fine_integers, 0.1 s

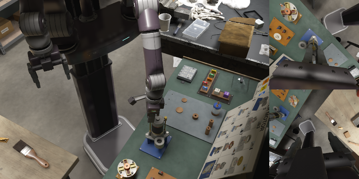R 283 -333 473, 0 0 -100, -26 -97 0, 94. L 462 -37 190, -5 -6 -100, -82 57 0, 16. Base. Camera 1002 -486 1119, -56 39 -73, 60 80 -4
28328,-33347,47349,31135,-4140,-47,9400,46177,-3669,18987,14318,-27175,539,1615,0,0,0

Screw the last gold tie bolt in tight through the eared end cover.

28378,-33315,47348,31127,-4138,-45,9400,46340,-3548,19071,13802,-26192,1319,1615,3,-9,-2
